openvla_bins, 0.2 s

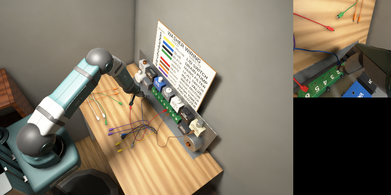R -3 -8 1277, 75 33 58, -50 -28 82, 0, tips 15 36 124, 16 56 125, 6 45 63. Base. Camera 1134, 7 -59 -80

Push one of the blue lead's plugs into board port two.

143 128 146 128 130 130 0 128 128 128 128 128 128 128 128 128 128 128 128
